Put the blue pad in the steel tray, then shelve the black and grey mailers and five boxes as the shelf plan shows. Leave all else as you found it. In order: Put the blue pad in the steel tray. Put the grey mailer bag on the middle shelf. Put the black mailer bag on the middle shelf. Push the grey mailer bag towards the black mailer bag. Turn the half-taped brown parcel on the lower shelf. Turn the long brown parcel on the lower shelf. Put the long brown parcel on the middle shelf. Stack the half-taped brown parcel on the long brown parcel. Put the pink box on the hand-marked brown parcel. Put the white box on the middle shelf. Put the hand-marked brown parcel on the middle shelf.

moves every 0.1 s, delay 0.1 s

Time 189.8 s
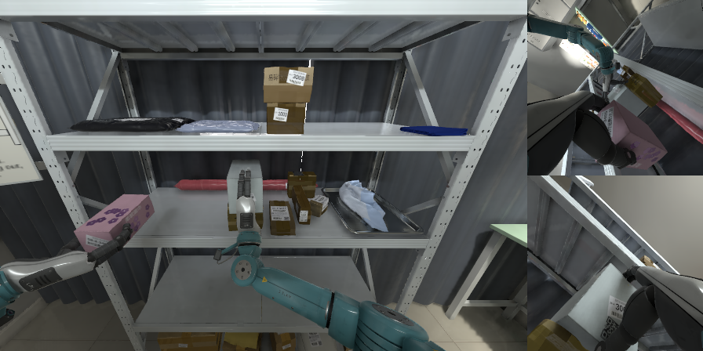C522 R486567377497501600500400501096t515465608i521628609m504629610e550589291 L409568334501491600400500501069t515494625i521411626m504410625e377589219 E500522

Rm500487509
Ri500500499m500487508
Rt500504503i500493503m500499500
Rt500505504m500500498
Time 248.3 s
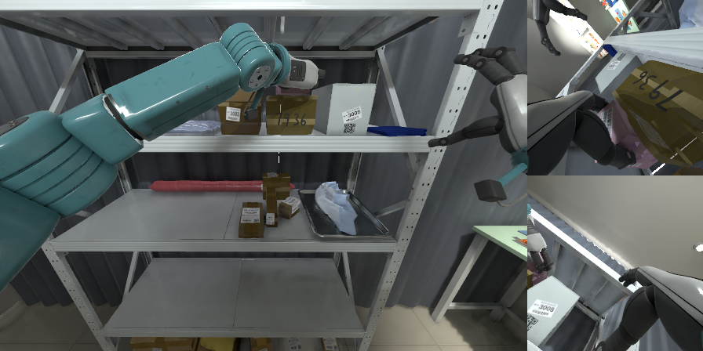C522 R585499339486500599500400500096t516475615i521618617m504619618e635547238 L520485378500494600400500500069t515494625i521411626m504410625e441515296 E500522

L500501500
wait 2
Lt501485500i500510500m500505500
Lt499500500i501500500m501500500
Lt500501500i500499500m500499500
Lt500501500i500498500m500498500
Lt500501500i500498500m500498500
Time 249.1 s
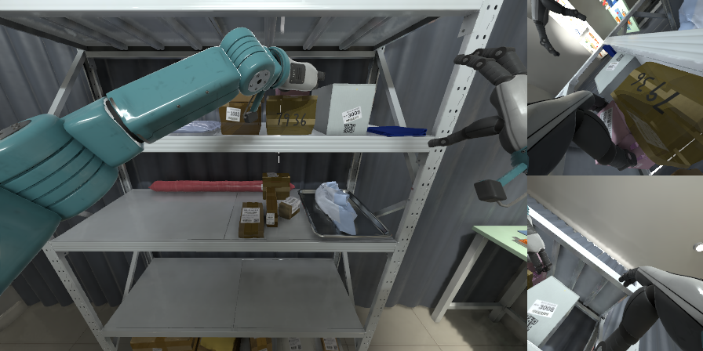C522 R585499339486500599500400500096t516475615i521618617m504619618e635547238 L520486378500494600400500500073t515497625i521409625m504409625e440516296 E500522

Lt500501500i500498500m500497500
Lt500509500i500491500m500492500
Lt501515498i500486498m500487500
Lt501514498i500485497m500490500
Lt501509497i500489496
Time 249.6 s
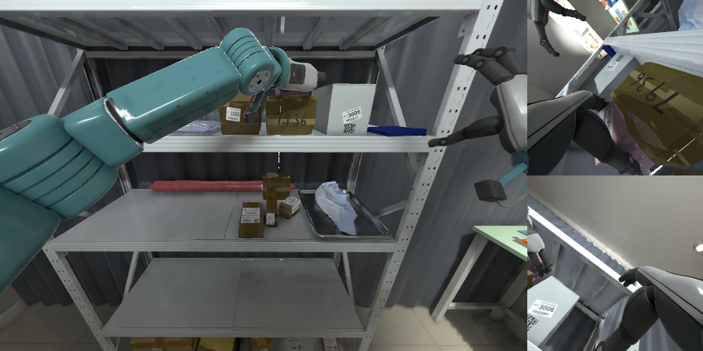C522 R585499339486500599500400500096t516475615i521618617m504619618e635547238 L520486378500494600400500500096t515509624i521397625m504398626e440516296 E500522

Lt500502500i500499500
Lt500499501i500504502
L500500495
L500499486
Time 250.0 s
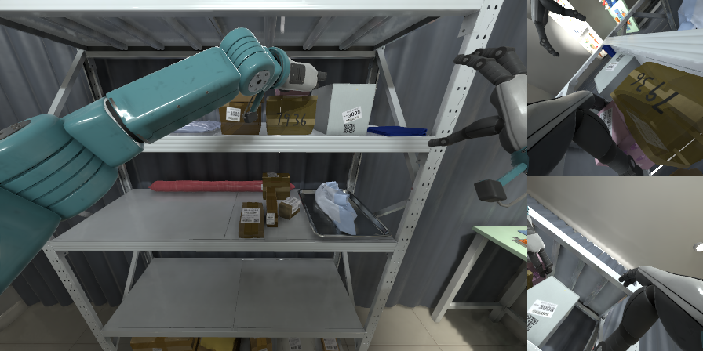C522 R585499339486500599500400500096t516475615i521618617m504619618e635547238 L520486378500494600400500500096t515513623i521393624m504395626e440516296 E500522

L498500476
L495501469
L486504467
L475509470
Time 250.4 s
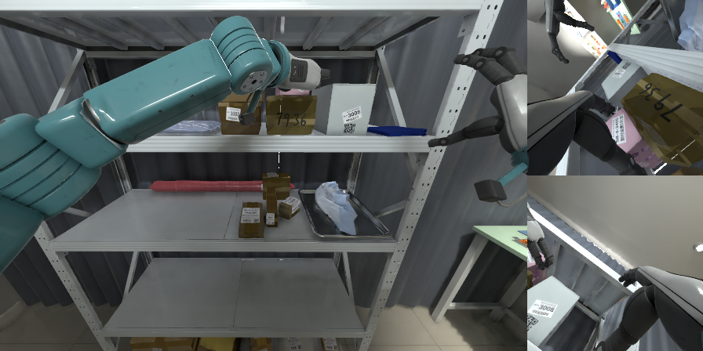C522 R585499339486500599500400500096t516475615i521618617m504619618e635547238 L518486368500494600400500500096t515512623i521395624m504395626e435516296 E500522

L462514474
L449519477e445513490
L441522479e438518484
L439524480e438520478
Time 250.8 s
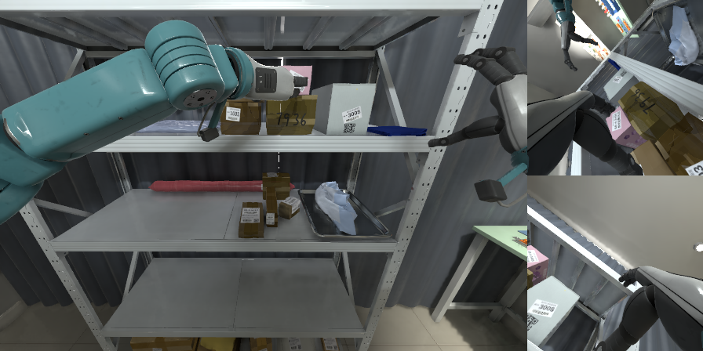C522 R585499339486500599500400500096t516475615i521618617m504619618e635547238 L501492357500494600400500500096t515512623i521395624m504395626e416520294 E500522

L439524481e441521472
L439524480e443522465
L439524480e446522458
L439523480
